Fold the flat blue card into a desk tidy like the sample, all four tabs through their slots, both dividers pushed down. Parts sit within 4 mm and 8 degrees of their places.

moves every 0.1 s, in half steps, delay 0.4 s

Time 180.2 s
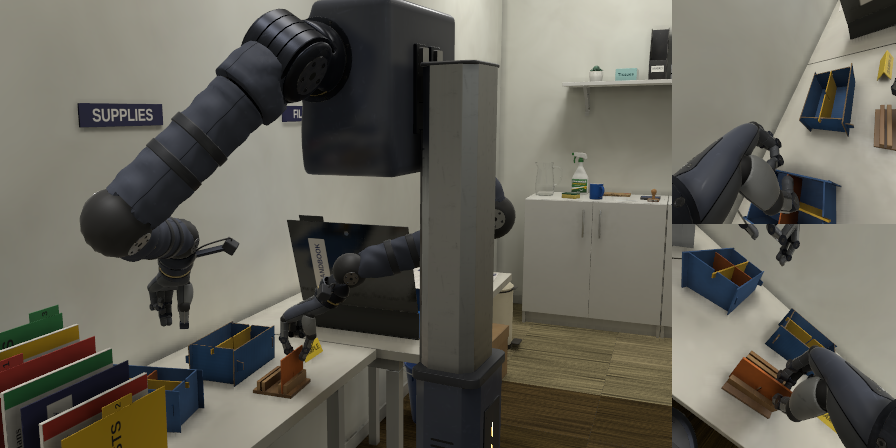C509 R477629611493600501406493533007t515534624i524556626m506555626r490540566l479539560e578554601 L421604584500600500541500409034t517478607i520465572m504394625r492401624l479461560e425537484

R500498500t502518492i498491496m499492495r500500497l500500497
R500486500t502520492i498490496m499491495l501500497
R500470500i497490496m499490495r500500497l501500497
R500454500r500500497
R501442502l500500498
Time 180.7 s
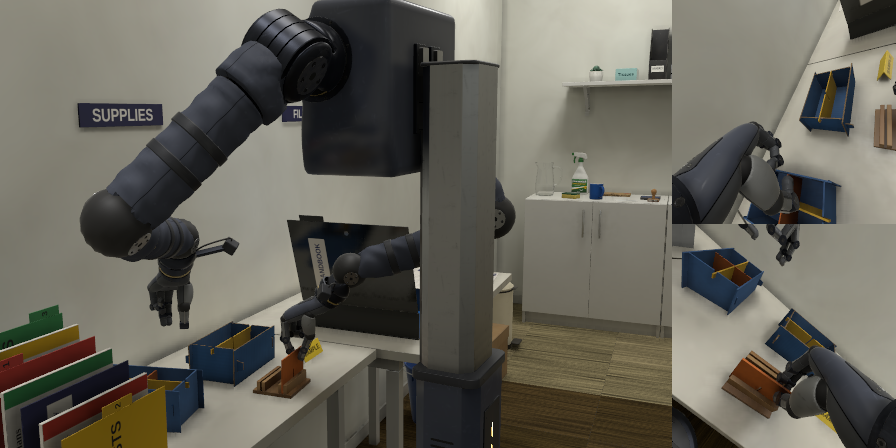C509 R477629611493600501406493533000t515538624i524552625m506552625r490540565l479539559e578554601 L421604584500600500541500409034t517478607i520465572m504394625r492401624l479461560e425537484

R499428503r500500497l500500498e517490518
R498422504500498500500e512492528
R488436508500488500500r500500497l500501498e500498550
R477458513500478500500
R470480520500470500500
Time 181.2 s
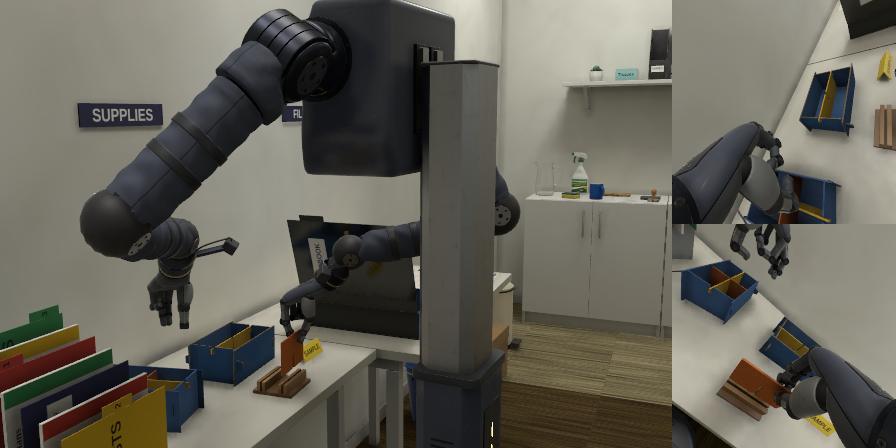C509 R477617612493600501406493533000t515538624i523551625m506551625r491540561l479539555e581552603 L421604584500600500541500409034t517478607i520465572m504394625r492401624l479461560e425537484

R465496523500464500500r499501498l500501499
R463504524498462501500
R463504524498462501500
R465502523500462500500r500501499l500501499
R464502522500462500500
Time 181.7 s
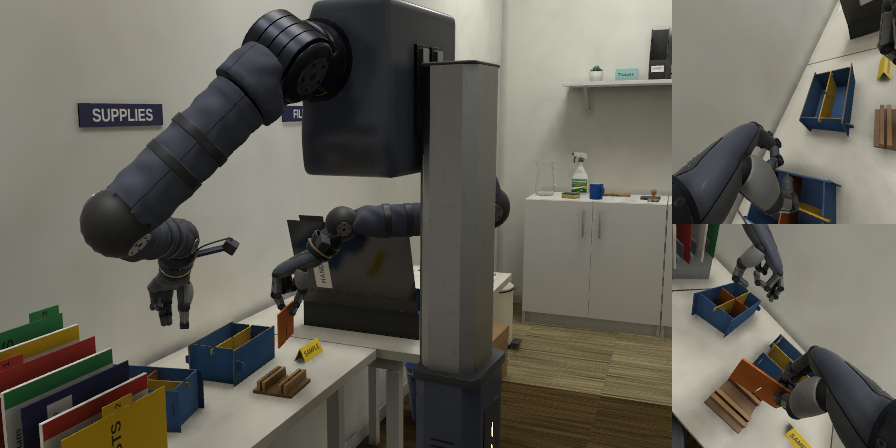C509 R472605615493600500401493516000t515538624i523551625m506551625r491540558l479540553e579551618 L421604584500600500541500409034t517478607i520465572m504394625r492401624l479461560e425537484

R462502523498462501500
R463502524498462501500r500502499
R463502524498462501500
R463502524498464501500
R463502524500464500500
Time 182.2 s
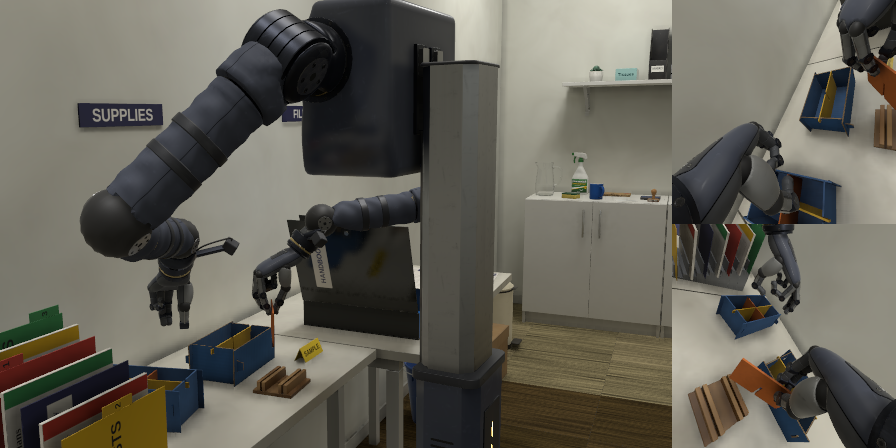C509 R462606621493600498402493479000t515538624i523551625m506551625r490542556l478542551e566547645 L421604584500600500541500409034t517478607i520465572m504394625r492401624l479461560e425537484

R464502522501462502500
R463502520498462501500
R464502522498462501500
R464502522498462501500
R464502522500462500500
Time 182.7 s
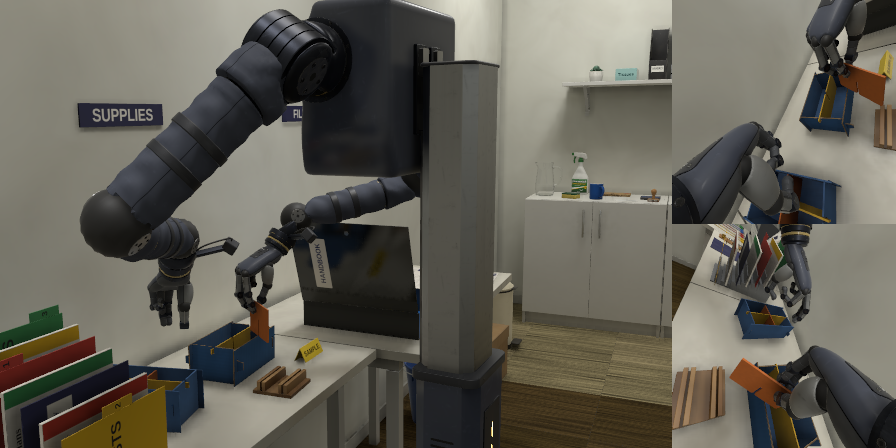C509 R452607628494600496416493447000t515538624i523551625m506551625r490543556l478542551e549539661 L421604584500600500541500409034t517478607i520465572m504394625r492401624l479461560e425537484

R462502523501462502500
R464502522501462502500
R466502521500464500500i498491496
R469502518500468500500
R477500513501476502500
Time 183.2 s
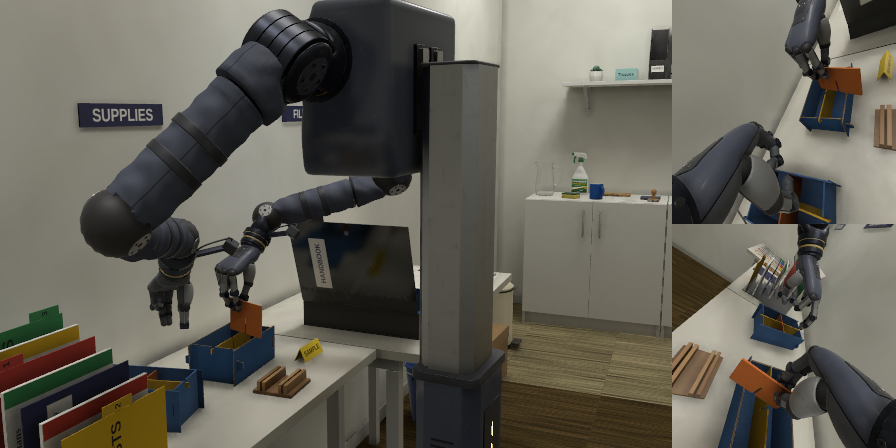C509 R443607634495600493437492423000t515538624i523551625m506551625r490543556l478542551e532538663 L421604584500600500541500409034t517478607i520465572m504394625r492401624l479461560e425537484

R484500508501484502500
R493500504500492500500
hold
Rt501520492i498492497
hold
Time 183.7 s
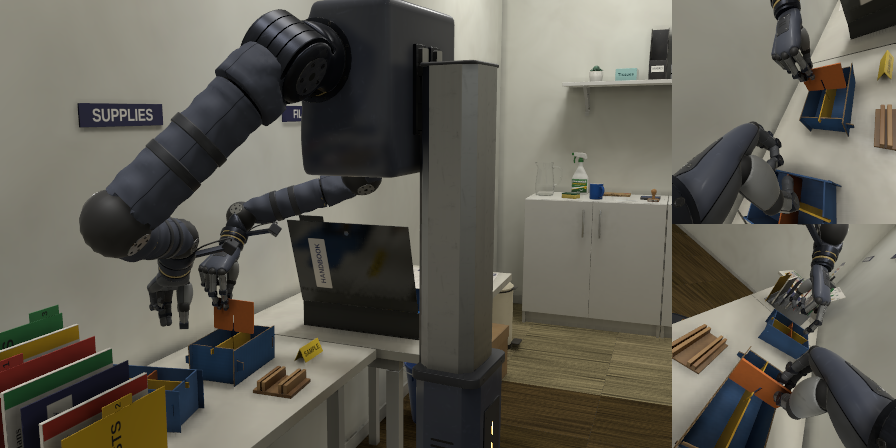C509 R433608639497600492465491407000t515538624i524551625m506551625r490543556l478542551e515537659 L421604584500600500541500409034t517478607i520465572m504394625r492401624l479461560e425537484

R500502500502500499500
R499506498504498495500
R497508495506498494500
R497512495
R499518498
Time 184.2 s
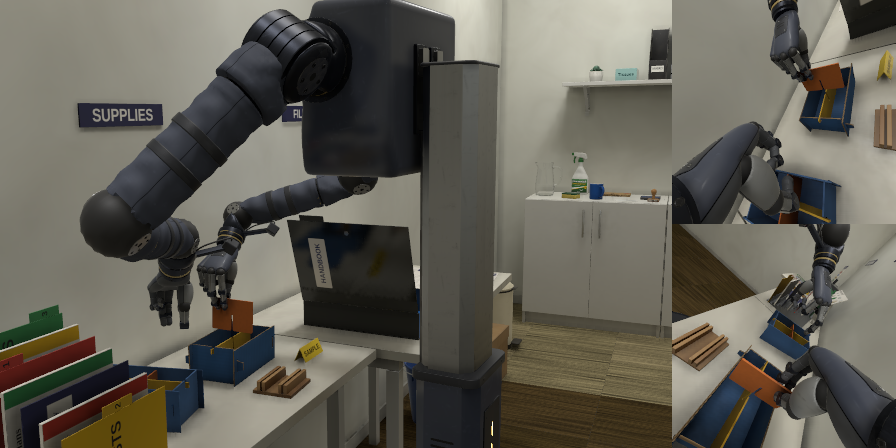C509 R433608639497600492467491406000t515538624i524552625m506551625r490543556l478542551e512536658 L421604584500600500541500409034t517478607i520465572m504394625r492401624l479461560e425537484

R500526500
R500530500
R502534499
R501532497
R500520500
